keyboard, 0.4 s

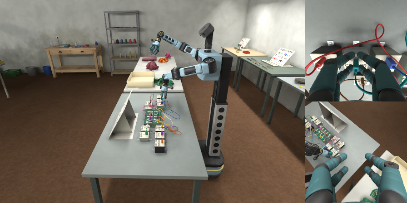R -8 385 2079, -42 82 -38, -67 0 74, 40, tips 19 -28 131, 19 28 131, -19 28 131, -19 -28 131. L 97 795 1788, -12 99 0, -3 0 -100, 3, tips 19 10 131, 19 -10 131, -19 -12 132, -19 11 132. Base. Camera 888, -1 43 90, 100 2 0

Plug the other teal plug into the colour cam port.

L> d4 f4 s1 middle 0 2 -2 ring 0 -1 -2
